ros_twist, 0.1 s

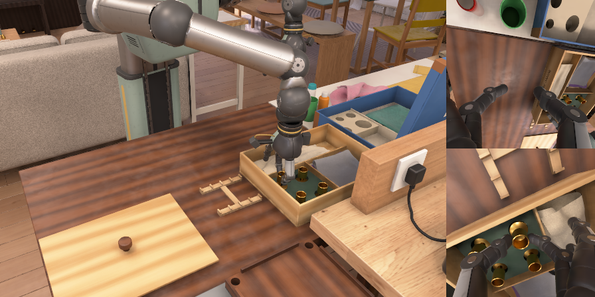R 620 -43 861, -8 5 -100, -86 49 10, 20, tips 0 -20 145, 23 78 145, 0 18 146, -23 81 144. L 396 229 979, 17 -11 -98, 98 -9 18, 40, tips 0 30 145, 23 -102 129, 0 -28 147, -23 -103 129. Base. Camera 1165 -716 1505, -63 54 -55, 65 76 0

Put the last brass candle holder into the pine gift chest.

right_twist: {linear: {x: 0.004, y: 0.001, z: -0.023}, angular: {x: 0.00, y: 0.00, z: 0.00}}
right_gripper: {position: 0.005}
right_thumb: {thumb_x: 0.000, thumb_y: 0.000, thumb_z: 0.000}
right_index: {index_x: 0.000, index_y: 0.000, index_z: 0.000}
right_middle: {middle_x: 0.000, middle_y: 0.000, middle_z: 0.000}
right_ring: {ring_x: 0.000, ring_y: 0.000, ring_z: 0.000}
left_twist: {linear: {x: 0.000, y: 0.000, z: 0.000}, angular: {x: 0.00, y: 0.00, z: 0.00}}
left_gripper: {position: 0.040}
left_thumb: {thumb_x: 0.000, thumb_y: 0.000, thumb_z: 0.000}
left_index: {index_x: 0.000, index_y: 0.000, index_z: 0.000}
left_middle: {middle_x: 0.000, middle_y: 0.000, middle_z: 0.000}
left_ring: {ring_x: 0.000, ring_y: 0.000, ring_z: 0.000}
cmd_vel: {linear: {x: 0.000, y: 0.000}, angular: {z: 0.00}}
